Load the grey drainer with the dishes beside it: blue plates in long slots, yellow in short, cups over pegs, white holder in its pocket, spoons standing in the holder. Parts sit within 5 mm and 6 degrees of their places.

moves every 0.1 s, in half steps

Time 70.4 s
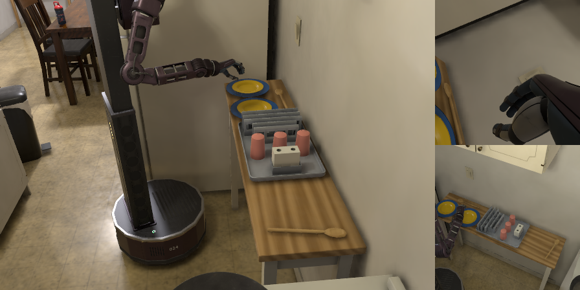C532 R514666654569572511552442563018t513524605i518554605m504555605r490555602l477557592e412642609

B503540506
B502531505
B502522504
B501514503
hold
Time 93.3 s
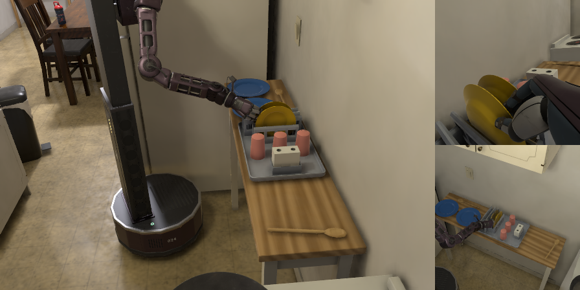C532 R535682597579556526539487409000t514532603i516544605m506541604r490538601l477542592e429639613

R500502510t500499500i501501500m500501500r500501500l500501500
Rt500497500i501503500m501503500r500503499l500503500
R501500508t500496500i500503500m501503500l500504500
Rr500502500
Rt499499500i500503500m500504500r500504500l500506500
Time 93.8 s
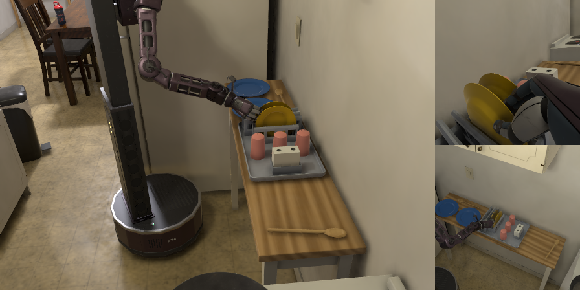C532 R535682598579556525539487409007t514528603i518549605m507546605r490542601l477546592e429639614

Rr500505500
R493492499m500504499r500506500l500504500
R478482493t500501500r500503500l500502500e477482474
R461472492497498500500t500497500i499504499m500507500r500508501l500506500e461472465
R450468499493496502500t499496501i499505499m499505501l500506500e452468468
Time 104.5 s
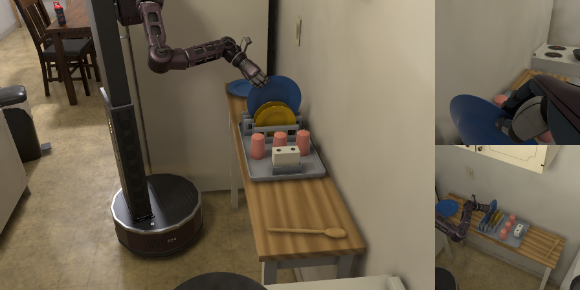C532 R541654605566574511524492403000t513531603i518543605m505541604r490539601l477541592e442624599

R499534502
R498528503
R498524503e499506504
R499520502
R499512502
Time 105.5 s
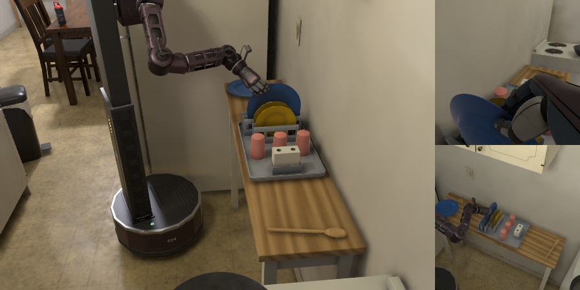C532 R540661606566574511524492403003t514529603i518546605m505543604r490541601l477543592e442627602

Rr500503500
Rt499500500l500502500
Rt500502500
R492492501i499500500
R480478500
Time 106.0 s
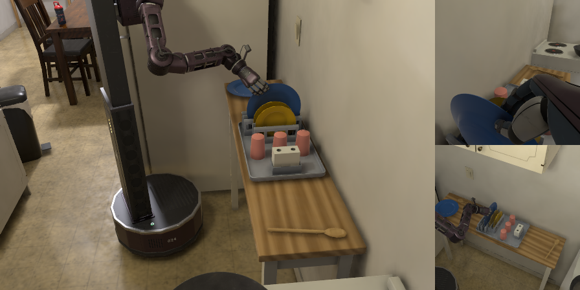C532 R540661606566574511524492403005t514529603i518548605m505545604r490543601l477545592e441627602

R467464497
R458458498497500498500
R454474500493498492500i500499499e454490487
R454506504488498483500t499499501i500502500m500504501r500507500l500508500e442510506
R462524506485498481500t499498501i500503500m499505500r500508500
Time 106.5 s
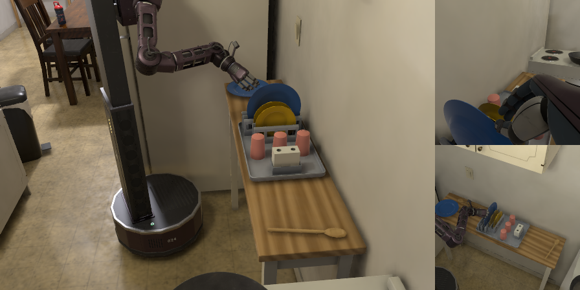C532 R529656605571570507524485404006t513529603i518549605m505548605r490547601l476549592e431625599

R471526508486498482500m499505500r499507501
R482516506491498488500i500502500m499503500
R491510505m499501501
R498504503497500498500t500499501r500501500
R500502503498500499500m499500500
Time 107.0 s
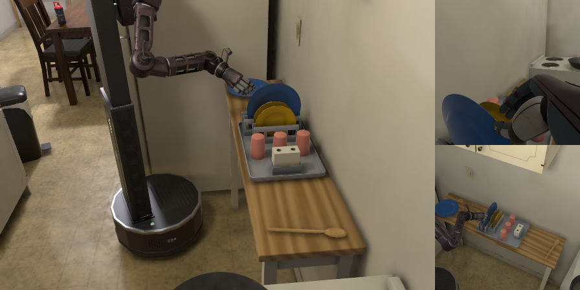C532 R526659606576565505524478405011t513528604i518551605m504551605r489552602l477553592e424629603

hold
hold
hold
R509506502
R518514504
R522516504
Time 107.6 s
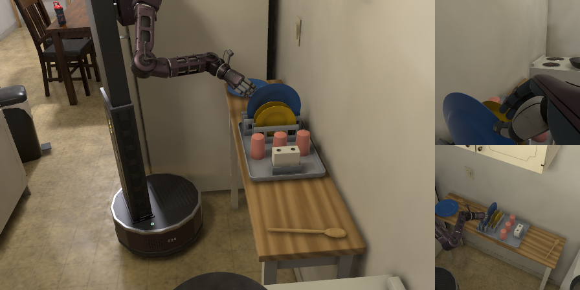C532 R528661606576564504524478406012t513527605i518551605m503551605r490552602l477553592e426631604

R519516505
R516514505
R515514504
R515514504i500499500
R515512504
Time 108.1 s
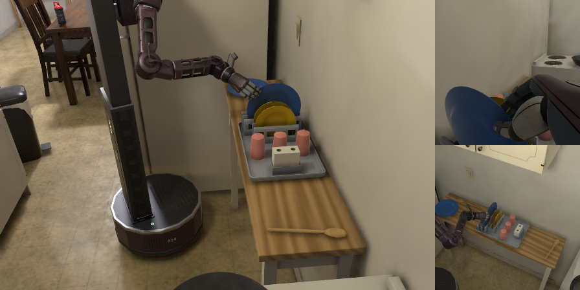C532 R532664606576564505524478405012t513527605i518552605m503551605r490552602l477553592e429633606

R510506503
Rt500506499i500495500m500495500r500495500l500494500
R500500500
R500498497t500506500i500501500m500495500r500495500l501494500e503494492
Rt500504500m500495500r500495500l501495500e503494492
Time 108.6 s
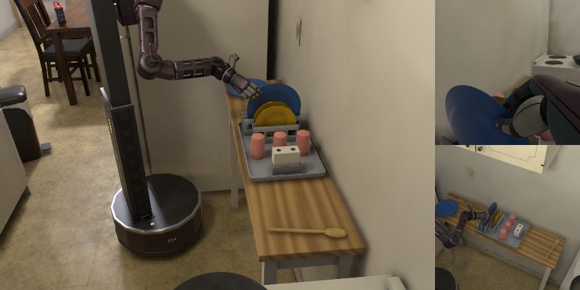C532 R533665606576564505524478406003t513532605i518550605m503546605r490547602l477547592e431633606

Rt500499500i500502500m500495500r500495500
Rt501510496i500492498m500498499
Rt503522489i499485495m501496496
Rt504530483i499482493m501494495
Rt503527485m501493496
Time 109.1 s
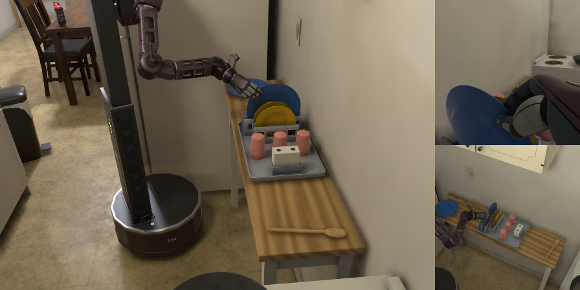C532 R533665606576564505524478405000t514536603i518549605m504545605r490543602l477544592e431633606

R499492502500500503500t502525486m500492496r500499500
R500488500501500506500i496482492
R502486497500500513500
R504490498501500516500
R507494501499500514500m501495497
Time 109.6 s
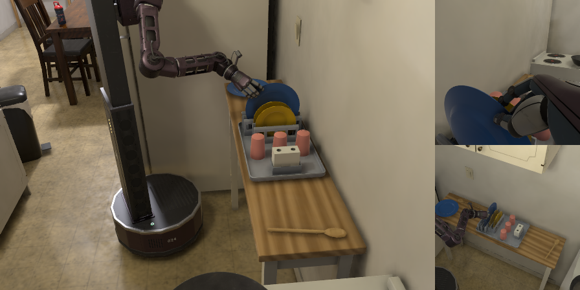C532 R534663605571570505525481405000t518535603i525548605m503543604r490542602l477544592e433630603

R506498502499500512500
R505498504t497526485i491482491
R502498504t498514494i493489495m500497499
R499500507t501500500i501500500m500499500
R498500509t501497500i504502500m500501499r500502500l500502500
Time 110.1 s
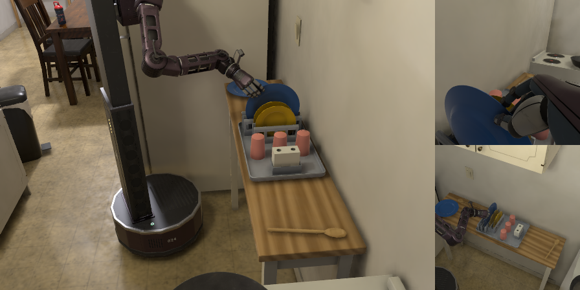C532 R535663606568574504526482405000t517535603i522549605m503544605r490542602l477544592e436629603

Rt501496500i504503500m500503499r500505500l500505500
Rt500496500i503503500m500504500r500505500
Ri501502499m500504500r500505500l500505500
R500500503499500502500t498497501i498501500m500503501r500507500l500506500
R500500503
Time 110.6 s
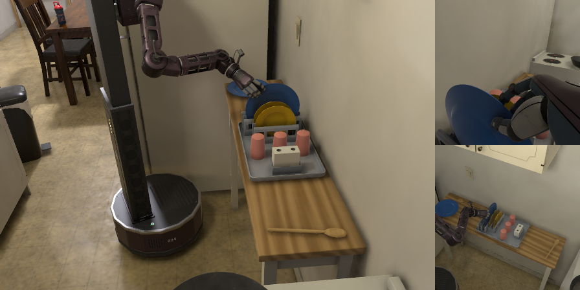C532 R535663606567574504526482405009t517529604i525553605m503549604r490550602l477552592e436630603

Rt498499500i497500500m500501500
Rt498499500i496499500m500501500r500501500
Rt497499500m500502500
R496496502i496499500
R489486501t498499500m501501501
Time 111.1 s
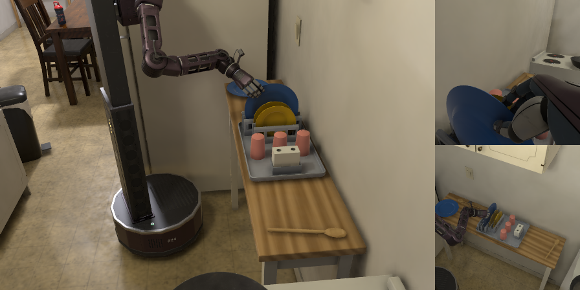C532 R534663606567574504526482405011t514528604i520552605m503551605r489552602l477554592e436630603

R477474500i497499500e482482484
R467464500e474476478
R463462502e470476479
R469476504498500496500e470490489
R479492504498500493500
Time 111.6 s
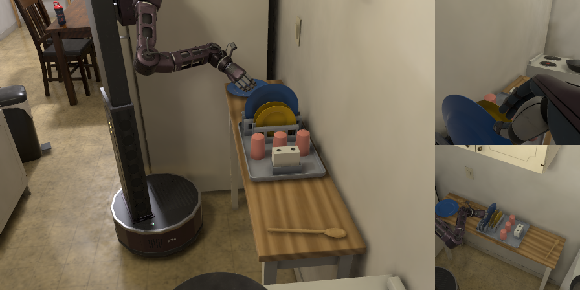C532 R527656606568573504526481405012t513527604i518551605m504551605r489552602l477554592e430625599

R489504504
R495502504500500497500
hold
hold
hold
R509510502
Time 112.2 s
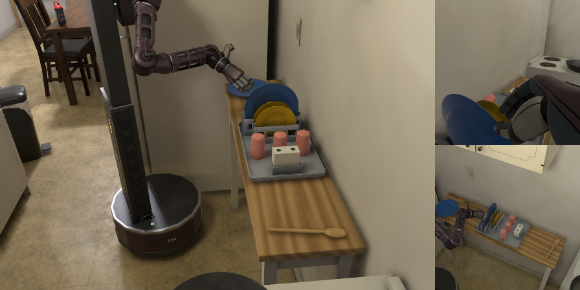C532 R526657606570572504526480406012t513527604i518551605m504551605r489552602l477554592e427626600

R519518502
R523522503
R520518503
R518516504
R516516502
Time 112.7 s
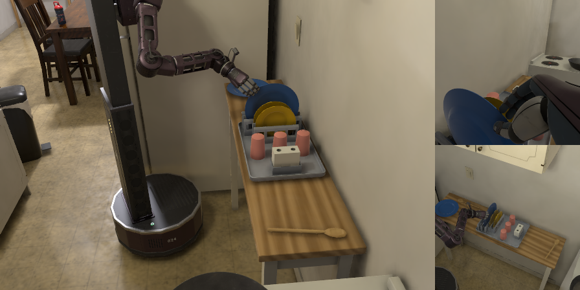C532 R531661606570572504526480406012t513527604i518552606m504551605r489552602l477554592e431629602

R515516504
R514514505
R509508505
R504504501t499504500i500494500m500495500r500495500l500494500
R501500498
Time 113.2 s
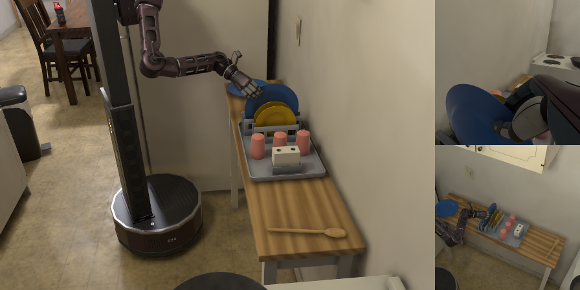C532 R533664606570572504526480406008t513529604i518550606m504549606r489550602l477551592e433631604

R500498497i500494500m500494500r500495500l500494500
Rt500504500i500499499m500494499r500494500l500494499
Rt500501500i500499499m500497500r500493500l500495500
Rt501511496i500492497m500498498r500494500l500495500
Rt503522490i499485495m500496497
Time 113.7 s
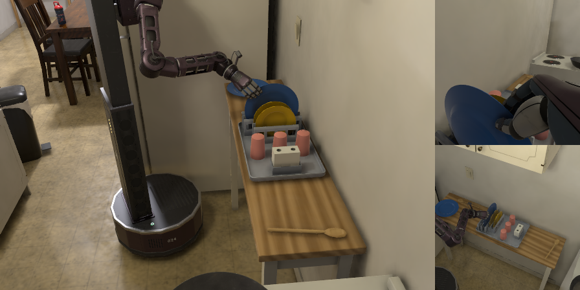C532 R533664606570572504526480406000t513532604i518547606m504544605r489541603l477543592e433630603

Rt504529484i498481492m500493496
R500496500500500497500i498481491m500493496
R500494500i498480490m501492496r500498500l500499500
R500494500501500496500t502526486i497479490
R500500500502500494500r500498499e497498498
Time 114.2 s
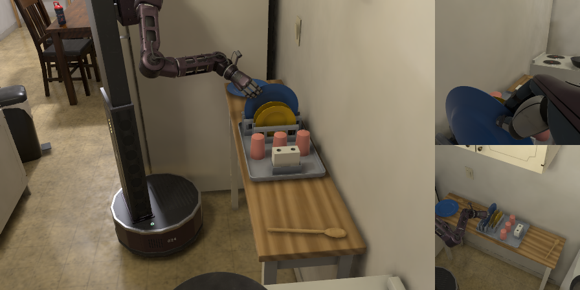C532 R534663605571570504525480405000t514534603i518546606m504543604r489540603l477541592e433630604

R498506499502500494500r501495497
R497508500501500493500
R497510500
hold
R500504503t500514494i499489496m500496498r501498499
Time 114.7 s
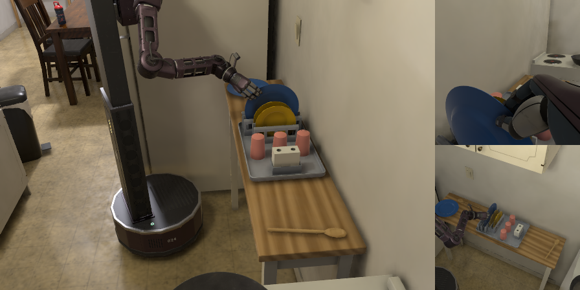C532 R533665605574567505524480405000t514534603i518546606m505543604r489539602l477541592e432631604

R501504508t499500500i500500501m500499500r501500500
R501502511t500498500i500502500m500502500r500502500l500502500
Rt500496500i500504500m500504500r499506501l500504500
Rt499495500i500506499m500507500r499509500l500510500
Rt499495500i499503497m499506500r500513501l500511500
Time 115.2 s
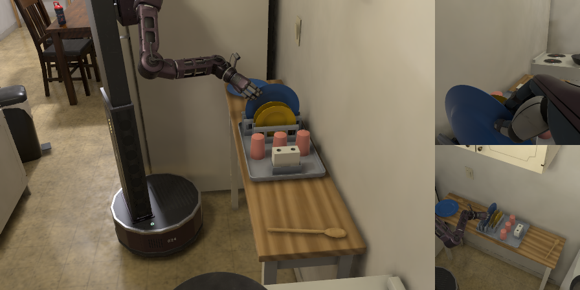C532 R533665606574567505524480405008t514528604i518550607m505548605r489546603l477547592e432632605

Rt499498501i500506498m499504501r501507499l500509500
Ri500502499
hold
R492492501i500498500m500501500
R477478500
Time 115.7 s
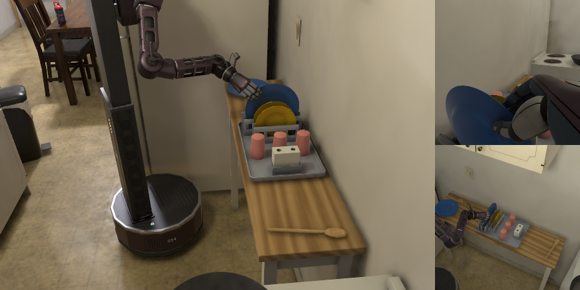C532 R533665606574567505524480405012t513527605i518552605m504551605r490551602l477554592e431632605

R462470506498496499500t499497500i500502500m500503500r500504500l500503500
R454470517494492498500m500503500
R454488540488484496500i500502500e458490495
R464514566481476495500t500499500i500501500e465504509
R474538586475468493500e474518523
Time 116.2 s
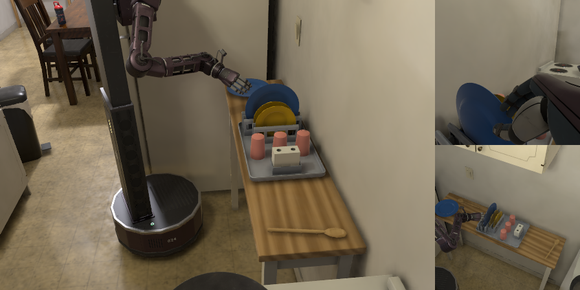C532 R522662615575566508536470411017t512524605i518555605m504555605r490555602l477557592e422629603

R478548600472464493500e478526531
R476550603472462493500e481526531
R476548603471460492500e485524529
R474548602472460491500e491522528
R476548603472460491500e496522528
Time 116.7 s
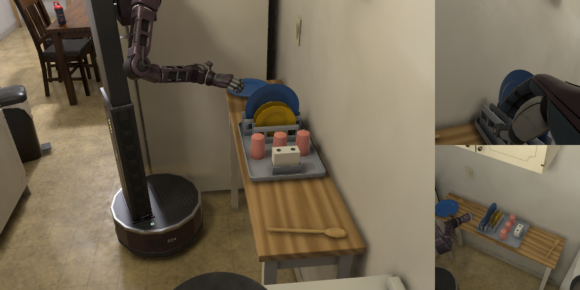C532 R516673638575564515556449435017t512524605i518555605m504555605r490555602l477557592e417636611

R477548601472462493500e505520526
R475548600471462492500e512520524
R475548600471460492500
R475548600471460492500
R477548601471460492500
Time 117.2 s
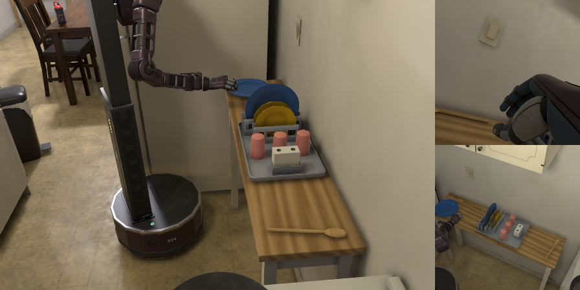C532 R509686665573564525568432475017t512524605i518555605m504555605r490555602l477557592e420642618

R476548603471460492500
R476548603472460493500
R476548603471460495500
R477546598472462493500
R478542590472466493500
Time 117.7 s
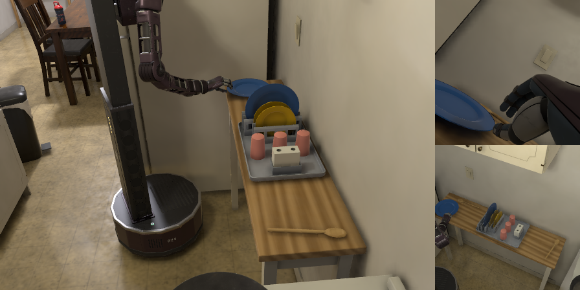C532 R503698691568566533565426515017t512524605i518555605m504555605r490555602l477557592e428647627

R482536575478472496500
R487526556484478498500
R493514535491486498500
R496506518496492499500
hold
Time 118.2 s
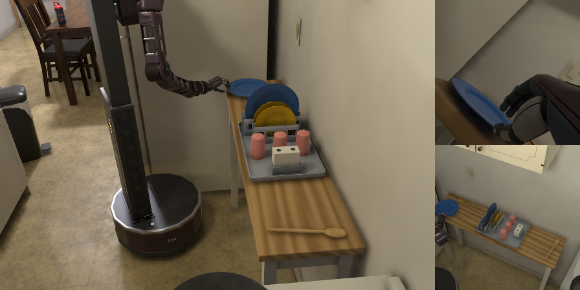C532 R500703701565568535560427532017t512524605i518555605m504555605r490555602l477557592e433649632

hold
hold
R511510506
R523522510
R532524515
R531520516
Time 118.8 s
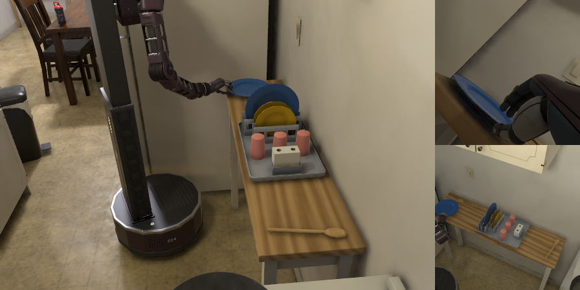C532 R504707702565568535560427532017t512524605i518555605m504555605r490555602l477557592e437650636

R529512518
R526508515
R523504513
R521502512
R519500512
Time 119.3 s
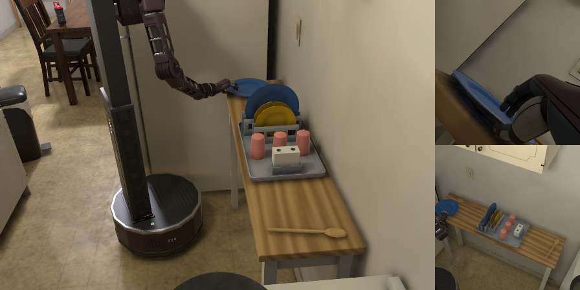C532 R510709705564568535560427532017t512525605i518555605m504555605r490555602l477557592e442651641

R519500512t500501500i500496500m500495500r500496500l500494500
R511500509t500501500
R506500505i500496500m500495500r500496500l501494500
Ri500495500m500495500r500496500l501494500
Rm500495500r500496500l500494500
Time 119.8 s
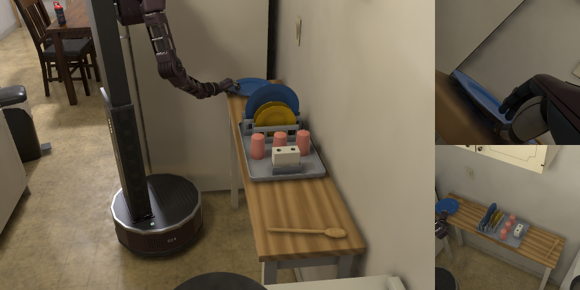C532 R513709707564568535560427532011t513525605i518550605m504549606r490551602l477550592e444651643

Ri500495500m500494500r500496500l500494500
R499500502i500495500m500495500r500496500
Ri500495500m500498500r500496500
Rt501509498i499497499m500498499r500493500l500497499
Rt502521493i499493496m500495497
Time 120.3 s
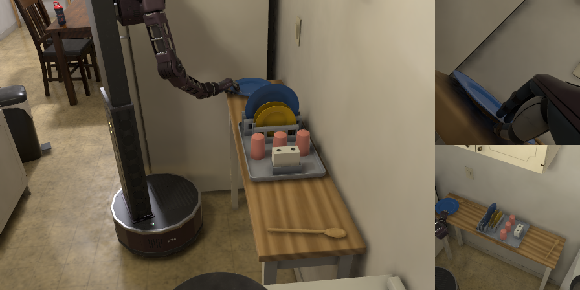C532 R513708707564568535560427532006t512525605i518544606m504545606r489544602l477543592e444651643

R499496502501500496500t504531486i499487493m500491495
R499484502506500489500t504531485i499487493m501489494r501495497
R497470500511502483500i499486493m501487493r501493497l500498500
R497456500514502478500
R497438500519506479500
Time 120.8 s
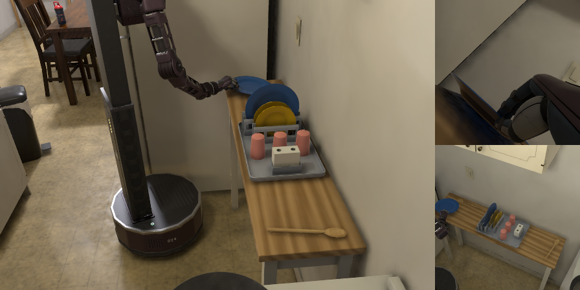C532 R513703707572558538552419527000t514530603i518542604m507543605r489541602l476540591e444651643

R498420499525508481500m497490494e479500481
R500408490528512487500
R504406472531516493500t502526487i498485492r502494497
R508408451531522499500
R512416426531526506500t501523489i498482491m498490494
